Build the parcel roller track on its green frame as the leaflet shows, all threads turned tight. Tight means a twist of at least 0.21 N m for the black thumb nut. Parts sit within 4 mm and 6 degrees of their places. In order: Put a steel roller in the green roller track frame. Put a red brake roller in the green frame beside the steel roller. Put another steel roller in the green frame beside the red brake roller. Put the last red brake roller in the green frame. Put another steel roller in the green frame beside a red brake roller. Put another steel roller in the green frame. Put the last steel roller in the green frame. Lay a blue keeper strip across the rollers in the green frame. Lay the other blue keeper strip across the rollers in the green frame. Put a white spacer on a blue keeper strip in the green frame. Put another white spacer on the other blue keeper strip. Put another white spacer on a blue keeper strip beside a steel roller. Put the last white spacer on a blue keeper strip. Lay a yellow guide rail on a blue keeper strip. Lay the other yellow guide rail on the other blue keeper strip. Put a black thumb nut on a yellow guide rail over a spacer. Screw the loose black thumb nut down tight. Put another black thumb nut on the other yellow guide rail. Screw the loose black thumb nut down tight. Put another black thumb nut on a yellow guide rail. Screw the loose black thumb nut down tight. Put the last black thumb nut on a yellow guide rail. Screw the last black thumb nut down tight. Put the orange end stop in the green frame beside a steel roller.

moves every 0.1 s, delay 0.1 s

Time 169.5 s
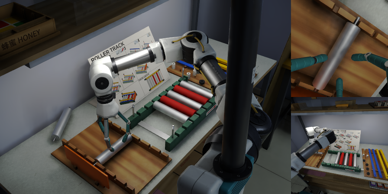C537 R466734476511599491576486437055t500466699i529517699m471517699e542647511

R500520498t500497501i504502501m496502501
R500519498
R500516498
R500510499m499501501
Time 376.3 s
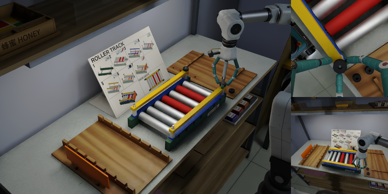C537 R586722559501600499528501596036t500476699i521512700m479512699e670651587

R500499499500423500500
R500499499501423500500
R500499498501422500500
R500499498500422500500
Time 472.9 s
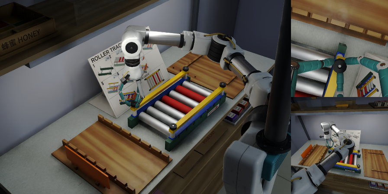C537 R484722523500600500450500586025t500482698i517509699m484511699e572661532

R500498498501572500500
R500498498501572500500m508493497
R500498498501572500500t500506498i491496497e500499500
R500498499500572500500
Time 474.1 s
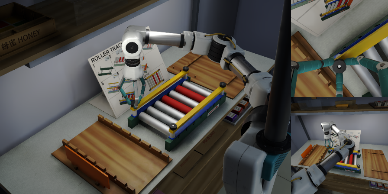C537 R484722523500600499592500461024t500481698i516509699m484509699e572660533

R500498499500572500500
R500498499500572500500
R500498499500572500500
R501498498500572500500
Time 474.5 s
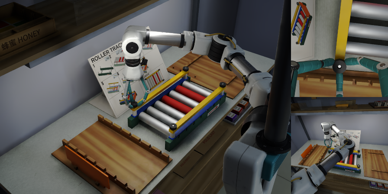C537 R484722523500600500533500406024t500482698i516509699m484510699e573661533

R501498498500572500500
R501498499500572500500e500498500
R500498499500572500500
R500498499500572500500
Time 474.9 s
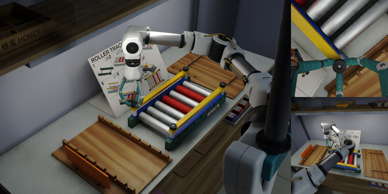C537 R484722523499600500452500412024t500482698i515509699m484510699e573661533

R500498498500569500500i489493496
R501498499500549500500
R501498499500527500500
hold
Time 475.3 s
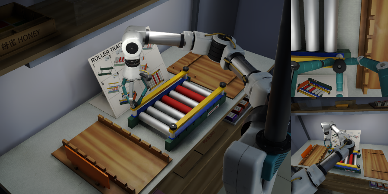C537 R484722523500600500405500470024t500482698i516509699m484510699e572660533

hold
hold
hold
R501498498500494500500t500504499i494497498m506495498
R500498498500486500500t500499500i500500501m500500501
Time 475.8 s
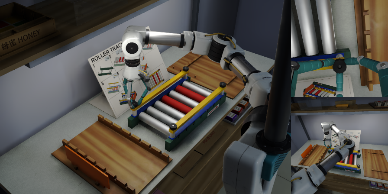C537 R484722523500600500402500478024t500482698i516509699m484510699e572660533

R500498498500465500500i501500500m499500500
R500499499500445500500t500498500i502500500m499501500
R500499499500431500500t500498500i502500499m498501499
R500499499500425500500t500498500m498502500
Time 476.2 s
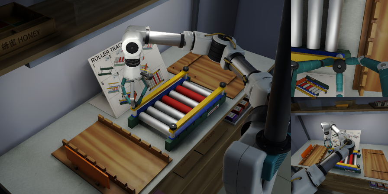C537 R484722523500600500415500448028t500480699i518511699m482510699e572661533

R500499498501424500500i501501500
R501499498501423500500t500498500i502501500m498501500e499498500
R501499498501423500500i502501501
R500498499500423500500t500498501
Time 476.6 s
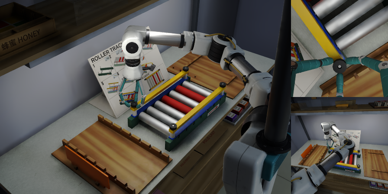C537 R484722523500600500485500401032t500478699i519511699m480512699e572661533

R500498498500423500500
R500498498500423500500i501500500
R500499498500422500500
R500499499500422500500
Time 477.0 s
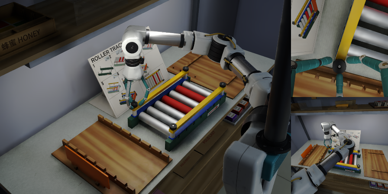C537 R484722523500600500567500426036t500476700i521512699m479512699e572661533

R500499499500423500500
R500499499500423500500
R501499498500423500500
R501499498500423500500
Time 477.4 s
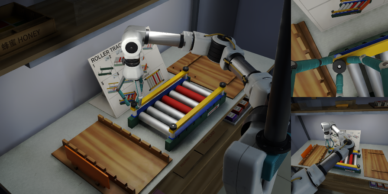C537 R484722523500600499600500507036t500476700i522512699m479512699e572661533

R501499498500423500500e500498500
R500498499500423500500
R500498499500423501500
R500498498500423501500
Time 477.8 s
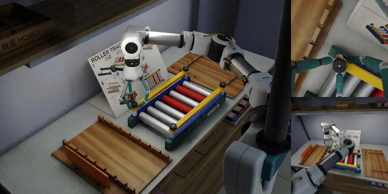C537 R484722523501600500557500582036t500476700i522512699m479512699e572661532

R500499498500423500500
R500499498500423500500
R500499499500423500500
R500499499500423500500
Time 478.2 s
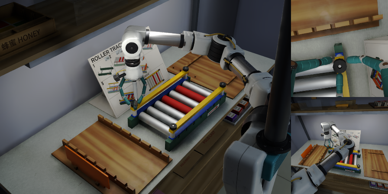C537 R484722523500600500472500596036t500476700i522512699m479512699e572661533

R501499499500422500500
R500499498500426500500
R500499498500447500500
hold
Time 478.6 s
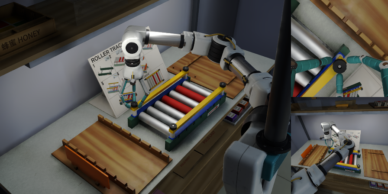C537 R484722523500600500408500539036t500476700i522512699m479512699e572661533

R501498499501490500500
hold
hold
hold
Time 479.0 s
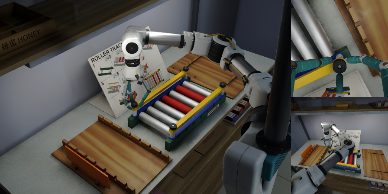C537 R484722523500600500401500514036t500476700i522512699m479512699e572661533

hold
hold
R500499499
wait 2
R500499499500502500500t500505500i496498500m503498500
R500499498500504500500
R500499498500506500500t500505500i496498500m503498500
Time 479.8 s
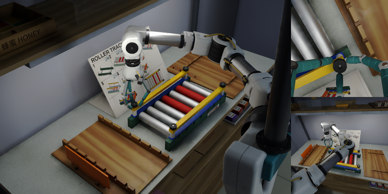C537 R484722523500600500401500516031t500479700i520511699m481511699e572661533

R500499498500511500500t500501500m501499500
R500498499500529500500t500505498i493497498m505497498e500498500
R500499499500549500500i494497498
R500498499500564500500t500505499i493497498m505497499
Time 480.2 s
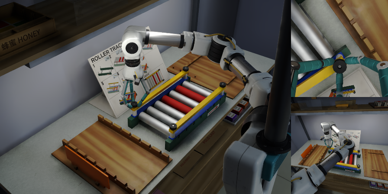C537 R484722523500600500407500536026t500482699i518509699m484510698e572661533

R500498499500570500500t500506499i491497498m505496499
R500498499500572500500t500507498i489497497m506495498
R500499499500572500500m507495498
R500499499500572500500t500509497i488496496m509494497
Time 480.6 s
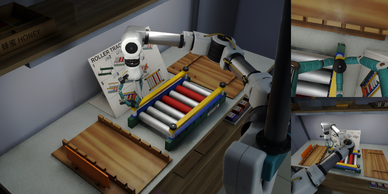C537 R484722523500600500460500592025t500482699i517508699m484509699e572661533

R500499499501572500500t500510497i487495495m510494496
R501499499501572500500t500511497i485495495m512493496e500498500
R501498499501572500500
R501498499500572500500t500510497i486495496
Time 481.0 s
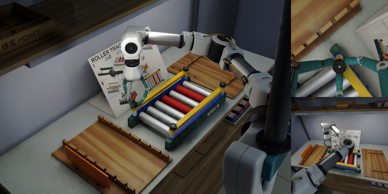C537 R484722523501600500541500591024t500482699i516508699m484509699e572661532

R501498499500572500500
R501498499500572500500
R501498499500572500500
R501499499500572500500
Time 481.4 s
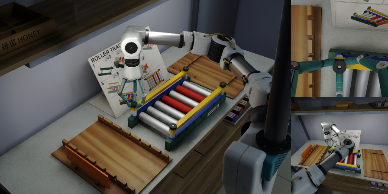C537 R484722523500600499595500531024t500482699i516508699m484509699e572661532

R501499498501572500500t500508498i488497497m510494497
R501499498501572500500t500507498i490498497m508495497e500498500
R501499498501572500500
R500498498500572500500
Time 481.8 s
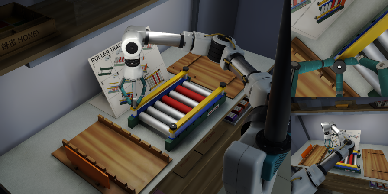C537 R484722523500600500587500450024t500482699i516509699m483509699e572661533

R500498498500572500500i491497497m509495497
R500498498500572500500
R500499498500572500500
R500499498500572500500
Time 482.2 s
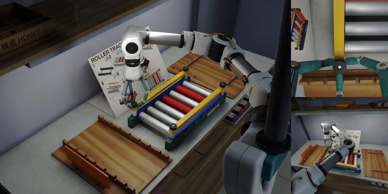C537 R484722523500600500521500402024t500482699i516509699m483509699e572661533

R500499498500572500500
R500499498500572500500e500498500
R500499498500572500500
R500498499500572500500
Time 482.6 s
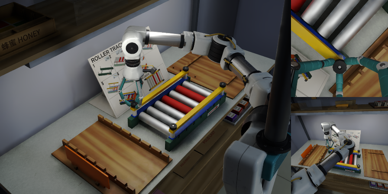C537 R484722523500600500442500418024t500482699i517509699m484509699e572661533

R500498499500568500500
R500498499500549500500
hold
hold
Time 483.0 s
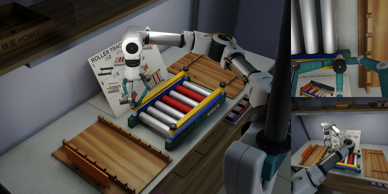C537 R484722523500600500403500475024t500482699i517509699m484510699e572660533

hold
hold
hold
R500499499501495500500t500503500i494499499m504497499
R500499499501486500500t500501500i500500501m500500501
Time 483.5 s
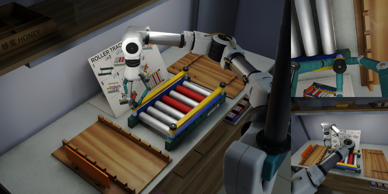C537 R484722523500600500402500479024t500482699i517509699m484510699e572660533

R500499499500466500500t500499500i501500500m499501500
R500499499500445500500t500498499i501500499m499501499
R500499499500431500500t500498499i502501499m498501499
R500498498500425500500t500498500i503501500m497502500
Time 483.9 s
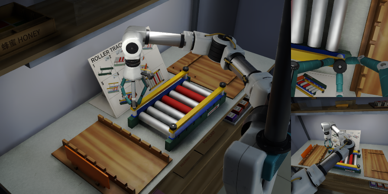C537 R484722523500600500420500440028t500480699i518510699m482510698e572661533

R500498498500423500500t500498500i502501500
R500499498500423500500t500497500
R500499498500423500500t500497500i501501500
R500499498501423500500t500498501m499500501
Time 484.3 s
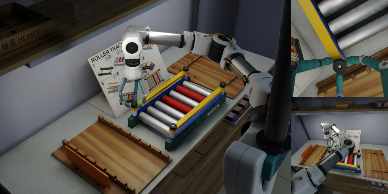C537 R484722523500600499495499400034t500477699i521511699m480512699e572661533

R500499499501423500500
R500499499501423500500e500498500
R501499499500423500500
R501499499500423500500
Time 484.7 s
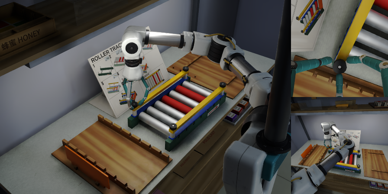C537 R484722523500600500575500434036t500475700i521512699m479512700e572661533

R500498498500423500500
R500498498500422500500
R500498498500422500500
R500499499500423500500
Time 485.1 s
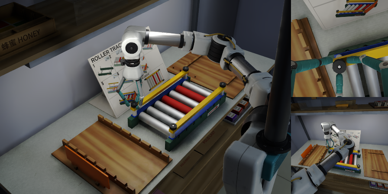C537 R484722523500600500599500517036t500475700i521512699m479512700e572661533

R500499499500423500500
R500499498500423500500
R501499498500423500500
R501499498500423500500
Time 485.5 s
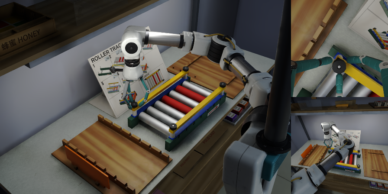C537 R484722523500600500548500587036t500475700i521512699m479512700e572661532

R501499499500423500500e502498501
R500499499500423500500
R500499499500423500500
R500498498500423500500
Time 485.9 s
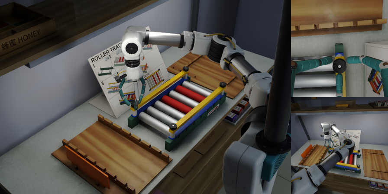C537 R484722523500600500462500593036t500475700i521512699m479512700e572661533

R500498498500422500500
R500498498500426500500
R500498499500447500500
hold
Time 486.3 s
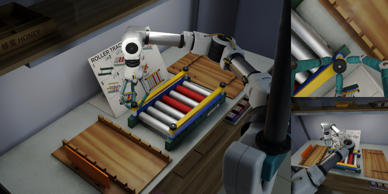C537 R484722523500600500405500530036t500475700i521512699m479512700e572661533

hold
hold
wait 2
R500499498500501500500t500505500i496498500m505498500
R500499498500503500500
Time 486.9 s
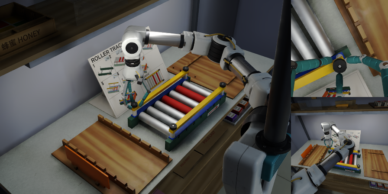C537 R484722523500600500401500516036t500475700i521512699m479512700e572661533

R500499498500506500500t500505500i496498500m505497500
R500499498500512500500t500502499m503498499
R500499498501530500500t500506498i493496498m508495497
R500499498501549500500t500508498i491495497m510494497
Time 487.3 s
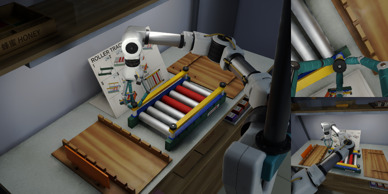C537 R484722523500600500402500522027t500480700i518510699m483510700e572661533

R500498498500563500500t500508498i490495497
R500498498500569500500i491496497m508495497e501499500
R500498498500571500500t500508498i490495497m509494497
R500498498500572500500t500507498i491496497m508495497
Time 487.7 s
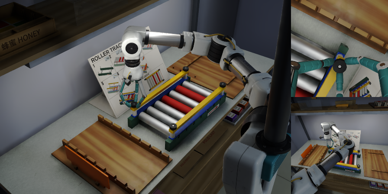C537 R484722523500600500434500575024t500481699i517509699m485509699e572661533

R500498499500572501500
R500499499500572501500
R500499499501572500500
R500499499500572500500
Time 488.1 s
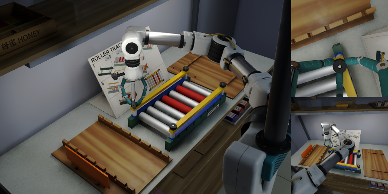C537 R484722523500600500511500599024t500481699i517509699m484509699e572661533

R500498499500572500500
R500498499500572500500e501498500
R500499499500572500500t500508498i491495497m509494497
R500499499500572500500t500507498m509495497
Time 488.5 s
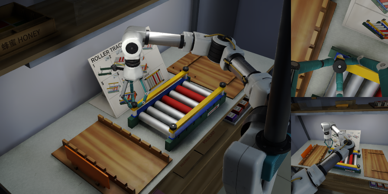C537 R484722523500600499581500558024t500482699i516509699m484509699e572661533

R500499499500572500500
R500498499500572500500
R501498499500572500500
R501499499500572500500
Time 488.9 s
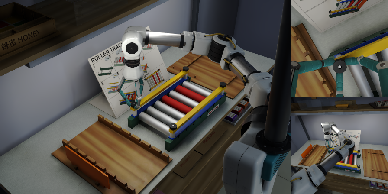C537 R484722523500600499598500479024t500482699i516509699m484510699e572661533

R501499499500572500500
R501499499500572499500
R501499499500572499500
R501499498500572499500t500508498m509494497e500498500
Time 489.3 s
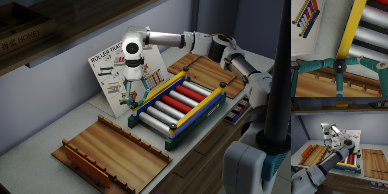C537 R484722523499600500550500414024t500482699i516509699m484509699e573661533

R501498498500572500500t500509497i489494496m511493496
R501498498500572500500t500510497i488493496m512492496
R501498498500572500500i488492496m513492495
R500498498500571500500
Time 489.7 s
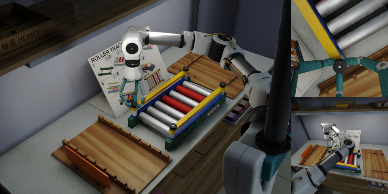C537 R484722523500600500470500405024t500482699i516509699m484509699e573661533

R500499498500571500500
R500498498500568500500
R500498498500549500500t500507498i491495497m508495497
R500498498500527500500
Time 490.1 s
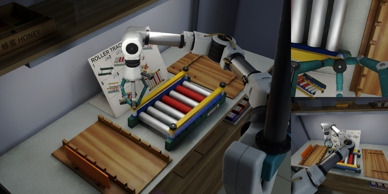C537 R484722523500600500410500457024t500482699i517509699m485509699e572661533

hold
Rt500507498
hold
hold
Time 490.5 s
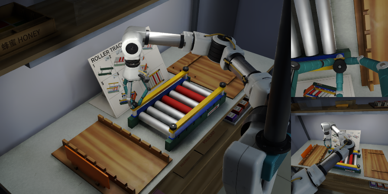C537 R484722523500600500402500479024t500482699i517509699m485509699e572661533

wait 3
R500498497
hold
hold
R500498498500494500500t500504499i496498499m504498499
R500498498500486500500t500501500i501500500m501500500
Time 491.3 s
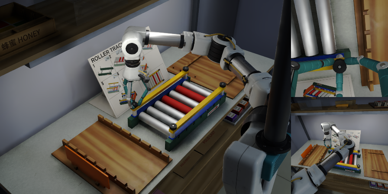C537 R484722523500600500402500479024t500481699i516509699m484509699e572661533

R500498498500466500500t500499500i501500500m500501500
R500498498500447500500t500498500i502500500m499501500
R500498498500433500500t500498500i502501500m499502500e501499500
R500499498500427500500t500497500i503501500m498501500
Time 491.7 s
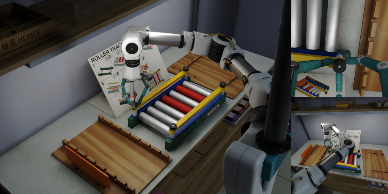C537 R484722523500600500414500449028t500480699i518510699m482510700e572661533

R500499499500425500500i502501500m498502500
R500499499501425500500
R500499499501425500500t500499500i501501500m498501500
R501499499500425500500t500499500
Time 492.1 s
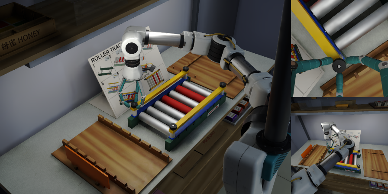C537 R484722523500600500481500402033t500477699i520511699m480512700e572661533

R501499498500424500500i501501500
R501499499500424500500
R500499499500425500500
R500498499500425500500
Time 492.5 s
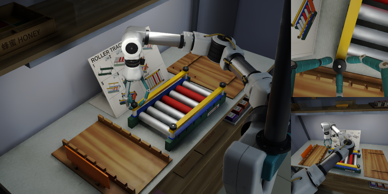C537 R484722523500600500564500423036t500476699i521512699m479512700e572661533

R500499498500425500500e501498500
R500499498500425500500
R501499498500425500500
R500498499500425501500
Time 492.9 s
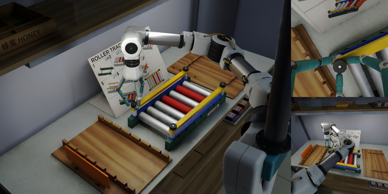C537 R484722523501600499600499499036t500476699i522512699m479512700e572661532

R500498499500424501500
R500498499500424500500
R500499498500424500500
R500499498500425500500
